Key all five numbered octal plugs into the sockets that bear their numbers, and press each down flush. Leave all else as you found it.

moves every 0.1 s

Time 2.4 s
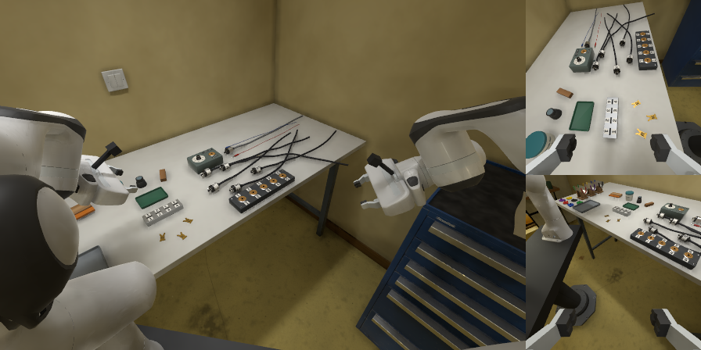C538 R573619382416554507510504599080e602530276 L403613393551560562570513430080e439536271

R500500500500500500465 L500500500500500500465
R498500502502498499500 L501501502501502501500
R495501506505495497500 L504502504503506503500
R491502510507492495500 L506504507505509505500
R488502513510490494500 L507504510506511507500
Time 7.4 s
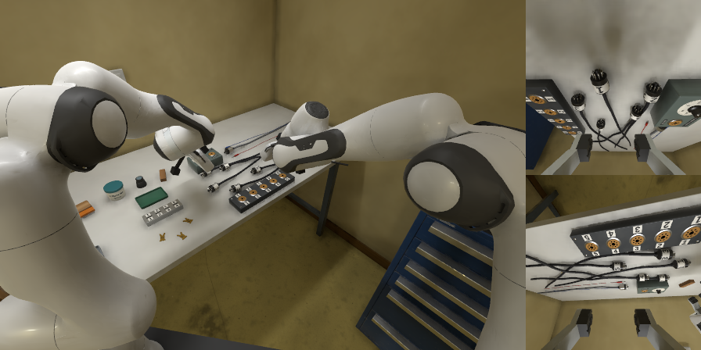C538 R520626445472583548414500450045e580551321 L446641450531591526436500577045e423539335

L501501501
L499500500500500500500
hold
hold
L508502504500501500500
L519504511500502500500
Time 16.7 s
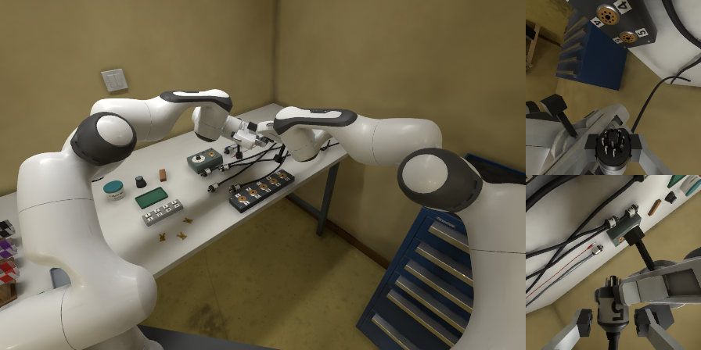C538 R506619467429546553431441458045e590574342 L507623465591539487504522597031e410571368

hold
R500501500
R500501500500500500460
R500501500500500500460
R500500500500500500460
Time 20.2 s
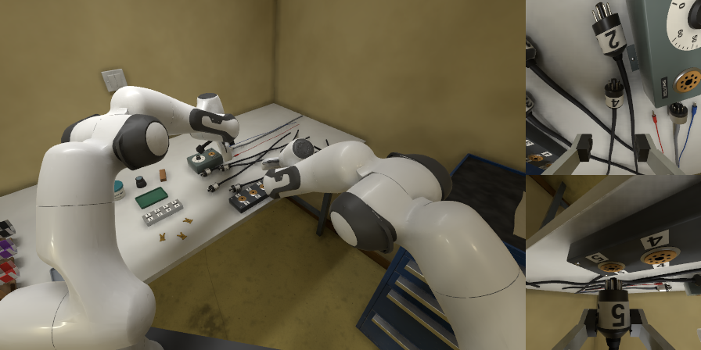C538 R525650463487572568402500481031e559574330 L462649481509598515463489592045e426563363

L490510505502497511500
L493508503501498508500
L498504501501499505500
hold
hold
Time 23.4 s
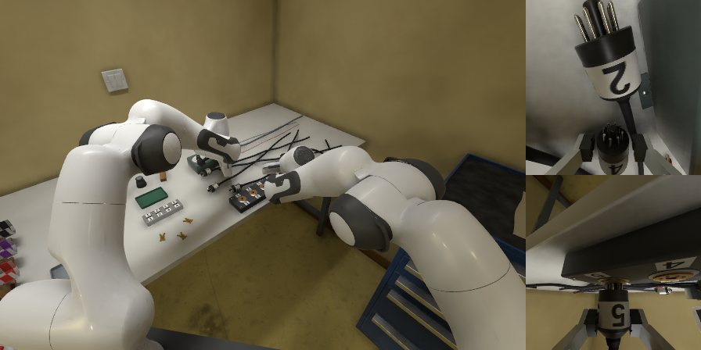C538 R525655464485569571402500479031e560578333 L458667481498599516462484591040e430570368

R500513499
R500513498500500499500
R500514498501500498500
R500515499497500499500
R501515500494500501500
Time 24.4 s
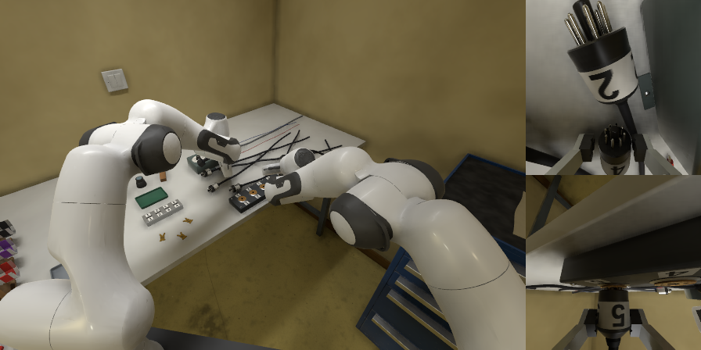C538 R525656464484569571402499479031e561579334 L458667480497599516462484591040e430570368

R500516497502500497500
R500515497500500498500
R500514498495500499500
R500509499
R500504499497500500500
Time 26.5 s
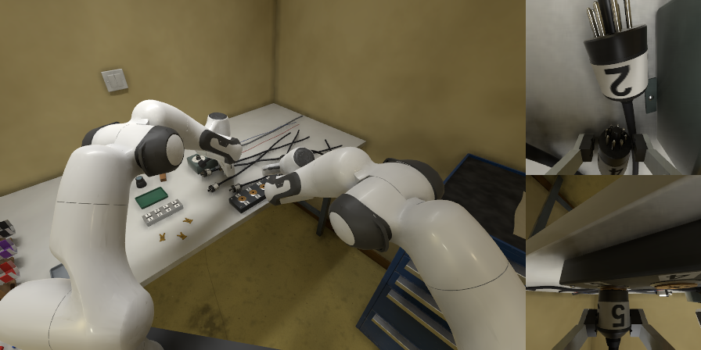C538 R525657464485569570402500479031e561579333 L458668480496599515454484587040e431570368

L500500501500510499500
L500500500500506499500
hold
hold
R500499499499500500511 L500501500500500500460
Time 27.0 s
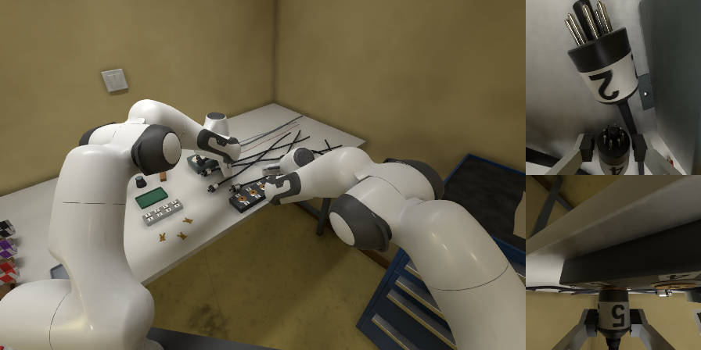C538 R525657464485570570402500479031e561579333 L458667480498599516463484591040e430570368

hold
hold
hold
hold
hold
R501499499 L500499500
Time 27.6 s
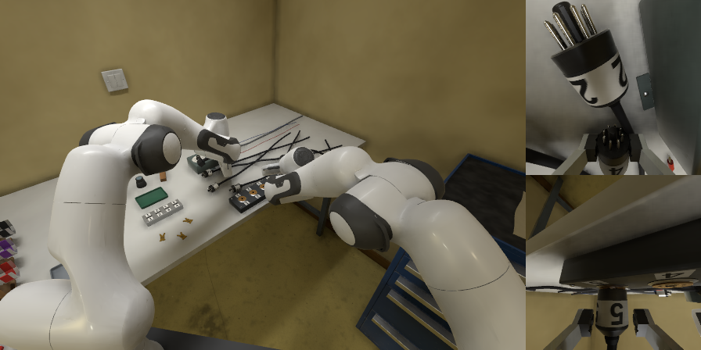C538 R525657464485570570402500479042e561578333 L458667480498599516463484591031e430570368

R502492493 L500488500
R503483485 L502475499500500499500
R502473477499499502500 L510467493502499493500
R500469475498498504503 L519467486504499488500
R495470483496497509500 L523471482504499485500
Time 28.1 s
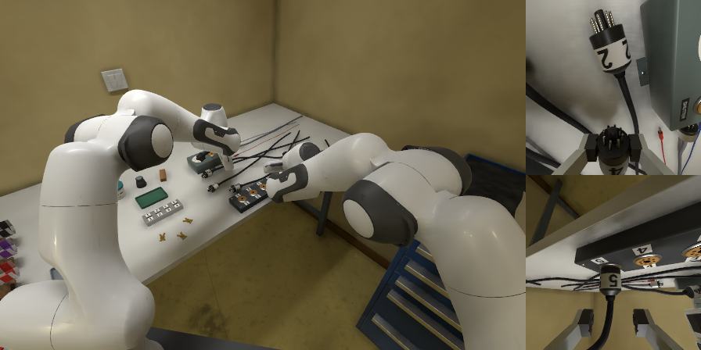C538 R526648456483570569403498478042e564565327 L461657478504598518461485591031e428562362

R488476492493495512500 L526474481504499483500
R486477498493494514500 L526477481504499482500
R483474497494493515500 L526475480505500482500
R484474498494494515500 L526475480505500482500
R484475498493494515500e525497505 L526476480504499482500
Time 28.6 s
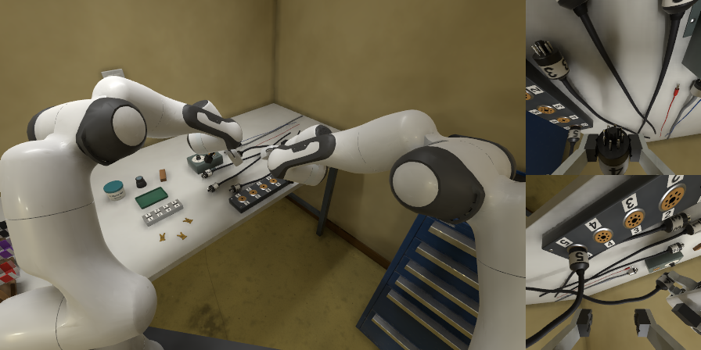C538 R518633452458569558410470470045e582559329 L477641466537589528455491589031e422550352

R484476497493493515500 L526476480504499482500
R485475497494493515500 L526476481504500482500
R486476498494494514500 L524478483504500483500
R485476498493494514500 L520481485504499486500
R487479498494495513500 L515485488503500489500
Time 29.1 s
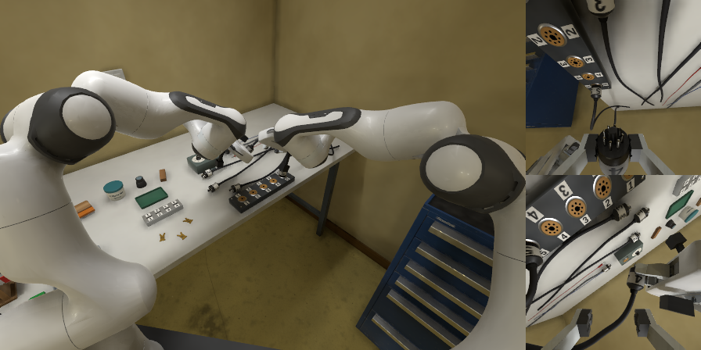C538 R510620450434561544425444465045e592559332 L490629456561571535451498587031e415546346

R490482499495496512500 L512489492501500492500
R491486499496496509500 L505495497500500495500
R495490499498497506500
R498495500
R499499500499499501500
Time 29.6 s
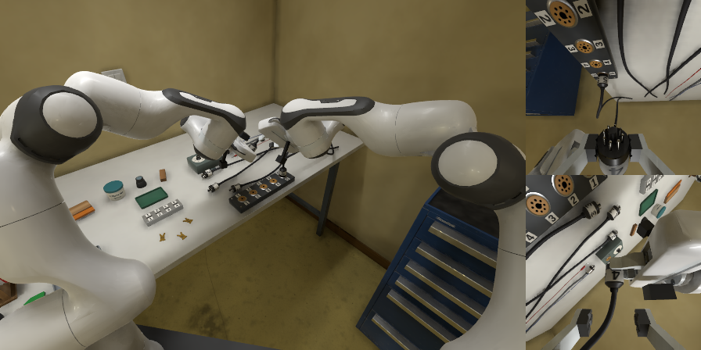C538 R506614449424553537435432465045e596560333 L493626453566566536452501587031e411546346

hold
hold
R500500500 L500499500
R499500501
R491506504
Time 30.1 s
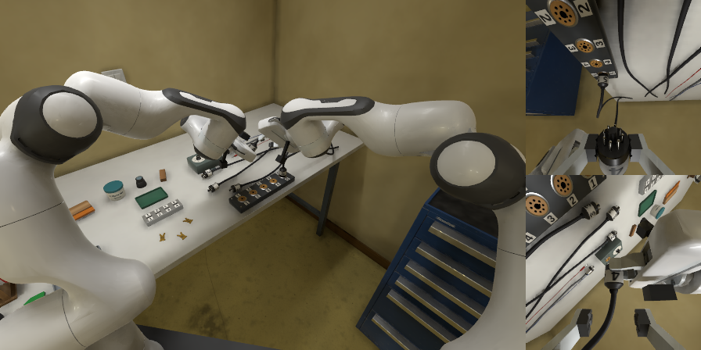C538 R505614450424553536436432465045e596560333 L493626453566566536452501588031e411546346

R482512507498500500500
R476516510
R477516511499500500500
R480514509
R486510506
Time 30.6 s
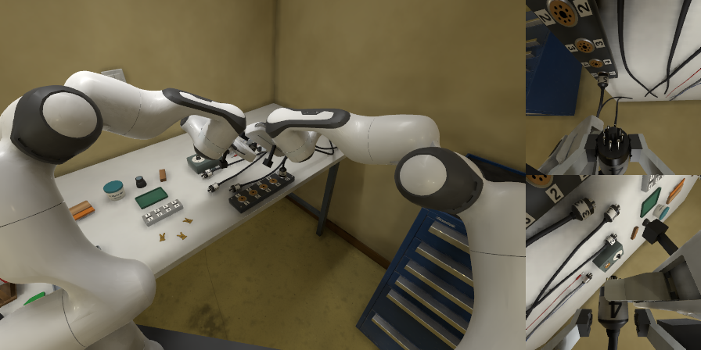C538 R494622455423554534436431467045e587570339 L493626453566566536452501587031e411546345

R493504503
L501500500
hold
R499501500500500500460
R499501500500500500460
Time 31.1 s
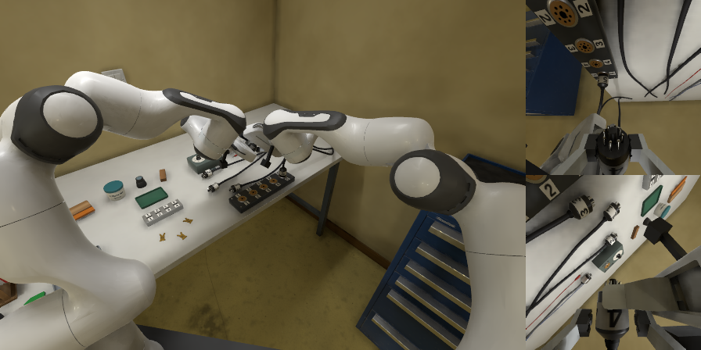C538 R493622455424554535436431467045e586572340 L493626453566566536451501587031e411546346

R499500500500500500460 L500499500
R500500500
hold
R500500500500500501465
hold
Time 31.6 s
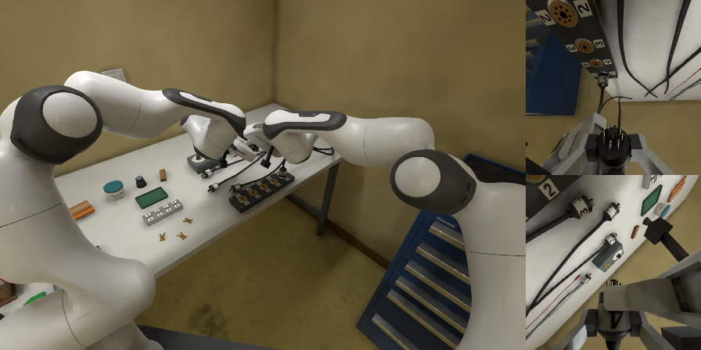C538 R493622455423554535436431467031e586572340 L493626453566566536452501588031e411546345

hold
L501501500500500500510
L501501500500500500508
hold
hold
hold
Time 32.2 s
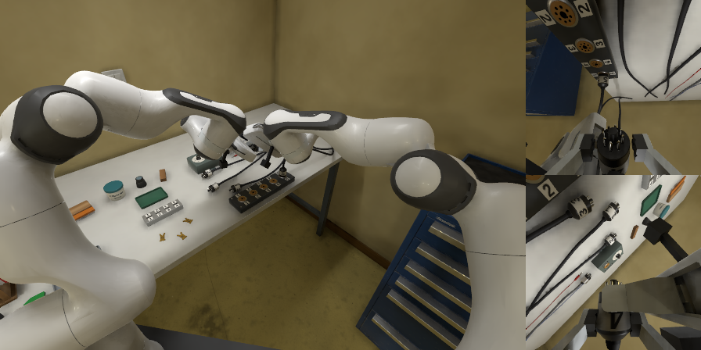C538 R492622455423553535437430467031e586572340 L493626453566567536452501588041e411546346

hold
L499500500500500499500
R501500500502497501500 L499501500498502498500
R500500500504495502500 L499502500495505498500
R501500501505494503500 L499501500493506497500
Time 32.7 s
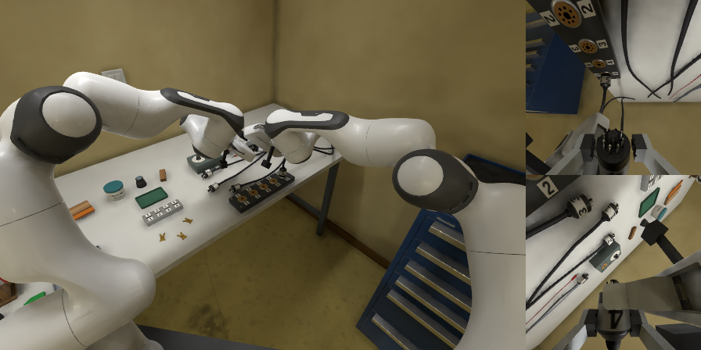C538 R493622455421551533439430462031e587573341 L493626453568566531455505589039e410547346

R499499500505494503500 L499500499493505497500
R500499500503496502500 L499501499496503498500
hold
hold
L500500500500500500461
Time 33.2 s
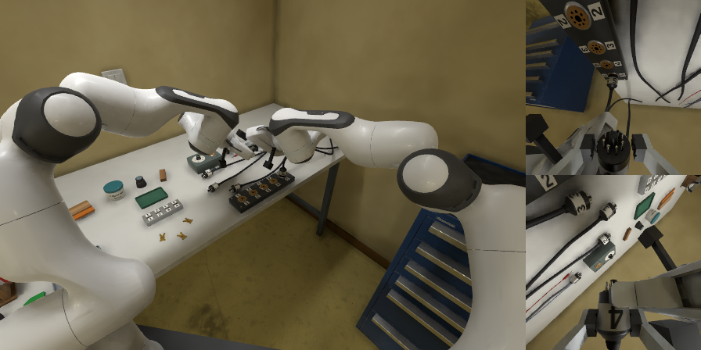C538 R492622455417547531444430455031e590575342 L493627453572566523460512591039e409548347

hold
hold
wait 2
L500500500
R500500500501500500510
R500500500501500500508
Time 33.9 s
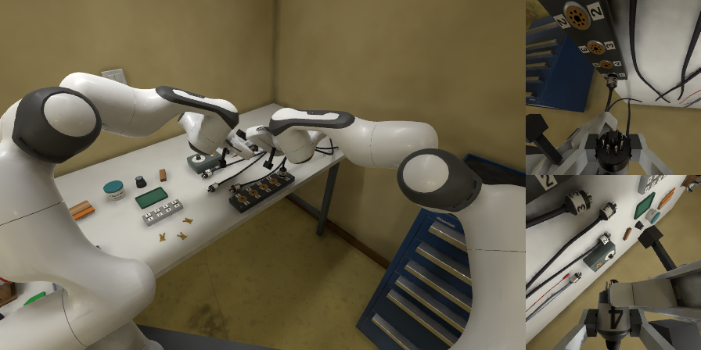C538 R492622455417547531444431455031e590575342 L493627453572566523460512591031e409548347

hold
hold
L500499500501500500500
R500500500497503499500 L500499500503497502500
R500500500495506497500 L500500501505495503500
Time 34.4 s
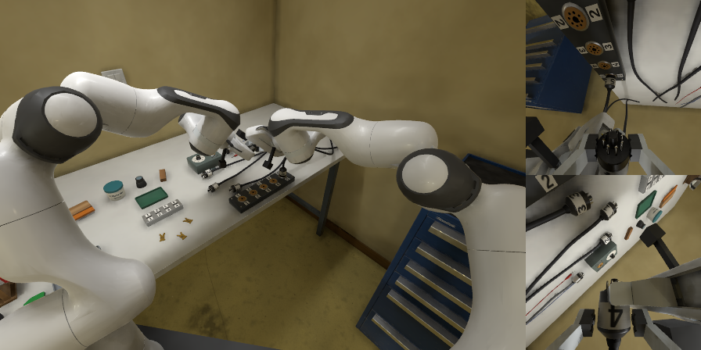C538 R493622455419549532441430459039e589575342 L493627453569567527457509590031e410547347

R500500500495506496500 L501499500506494503500
R500501501495506497500 L500500501505494503500
R501501500497504498500 L501500500503496502500
R500500500
L499499500501500500500
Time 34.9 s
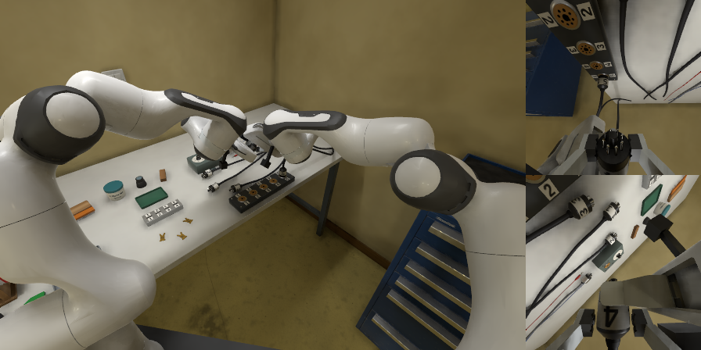C538 R493622455423554535436430467039e586572340 L493627453565568535450502587031e412546345

R499500500500500500461
hold
R500500500
hold
hold
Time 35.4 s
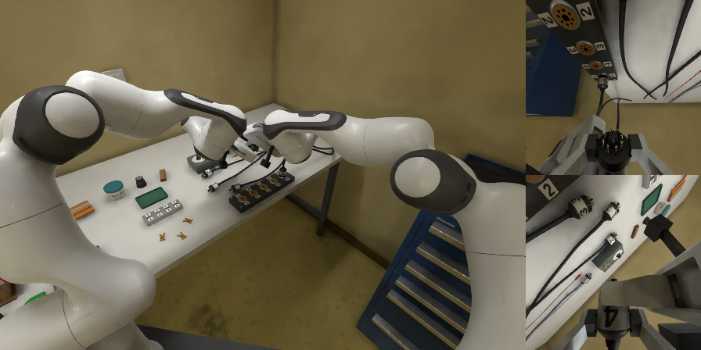C538 R493622455424554535436431467032e586572340 L493627453565567536450502587031e412546345

hold
L500500500500500499514
hold
hold
hold
hold
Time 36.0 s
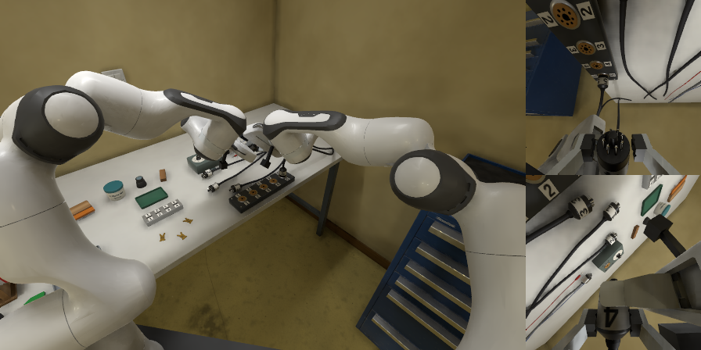C538 R493622455423554535436430467031e586572340 L493627453565567536450502587045e412546345

L500500500500500500500
L499499499
L494493496
R501500500 L486488493
R505503499502499496500 L478489489499500502500
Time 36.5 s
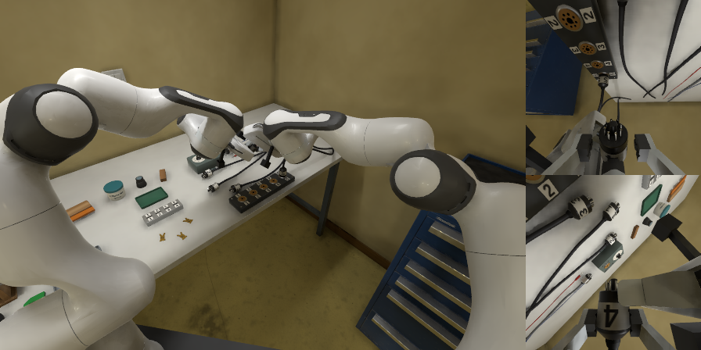C538 R493622455423554535436430467031e586572340 L489624452565567536450502587045e411544342

R510507499505499493500 L474498487496500504500
R515510497507499490500 L478517489494500506500
R519513498508499487500 L483536493492500508500
R519514498509498486500 L486544495492500508500
R519514497509498486500 L488542495492499508500
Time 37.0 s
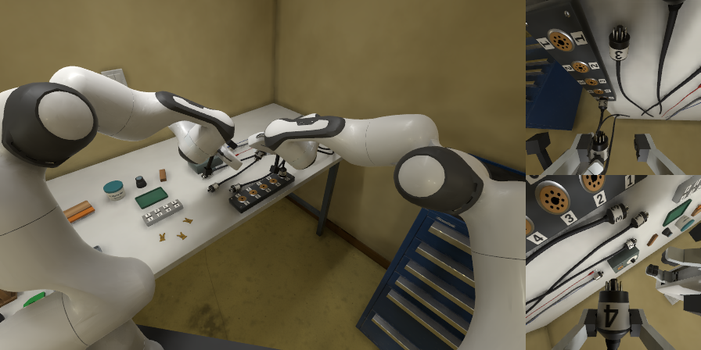C538 R501629454434563541425450457031e586567337 L478636447556578528450506586045e412542340

R521513498509499485500 L490537495493499508500
R522515498509499485500 L491531497495500507500
R520514497510498486500 L492524497496500505500
R520514498509498486500 L495517498497500503500
R520513498509499486500 L498508498
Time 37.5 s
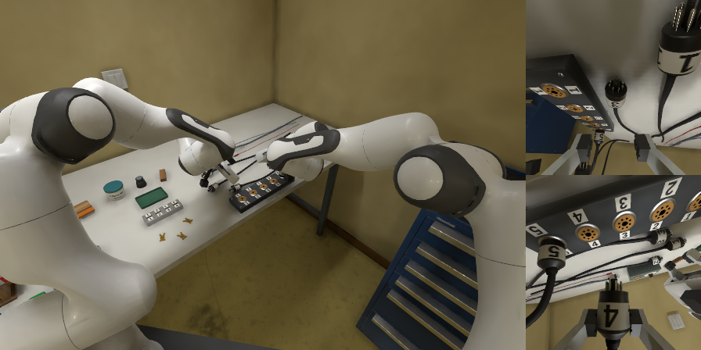C538 R513636453451571551417480447031e584563334 L474651445548586520449509585045e414546346

R518514498509499487500 L499502500500499501500
R510521500507499490500 L500500500
R501528504504499493500
R494527505
R493517504
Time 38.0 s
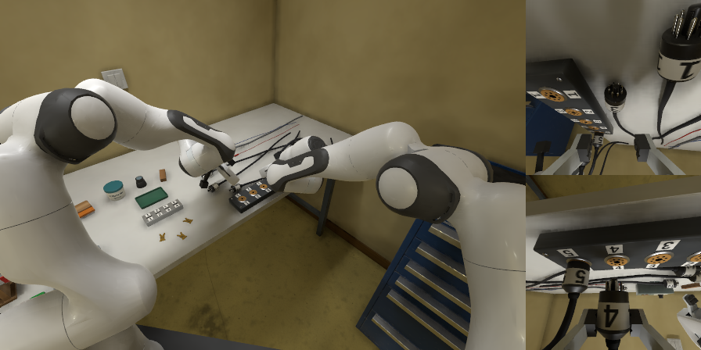C538 R517648453461572557417499444031e579567335 L473652445547586520448508585045e414546346

R496508502501501500500
hold
hold
hold
hold
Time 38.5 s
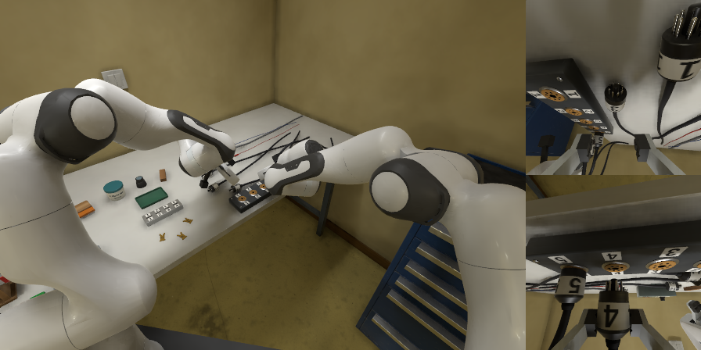C538 R515650454462572558416500445031e577569336 L473652445547586520448508585045e414546346

hold
hold
hold
hold
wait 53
R499502500502500499500 L501510500500500500495
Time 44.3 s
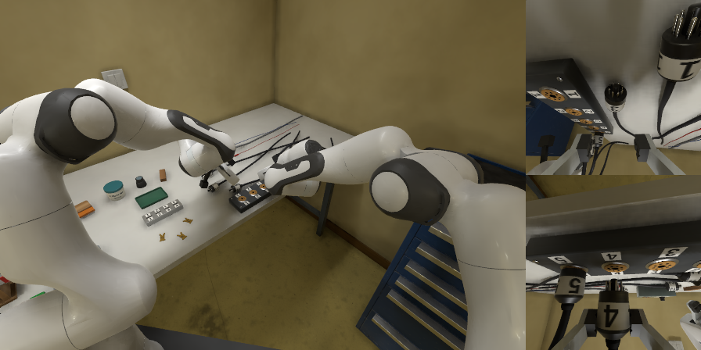C538 R515650454462572558416500445031e577569336 L473652445547586521448508585045e414546346

R499505501504500498500 L501520500
R497508502503501499500 L501527500
R498507501501502500500 L501527499
R499504501500502500500 L501523499
R499504501 L500516499
